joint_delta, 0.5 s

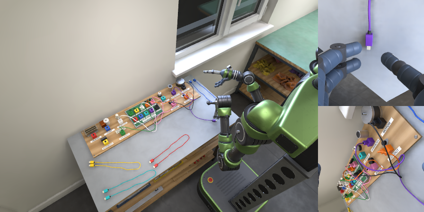R joints -7 -2 135 39 -50 144, 564 -69 1026, 68 37 -63, -44 -47 -76, 126, tips 0 -75 146, 12 74 146, -12 74 146. L joints -30 -3 136 11 -94 167, 382 22 885, 0 0 -100, 68 -74 0, 24, tips 0 22 146, 12 -20 147, -12 -20 147. Torso joints 537. Base. Camera -43 768 1995, 51 -33 -79, -57 -82 -2

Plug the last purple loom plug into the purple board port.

Rt500500500i500500500m500500500 L495449470490587499498t500499500i500501500m500501500 B500500500
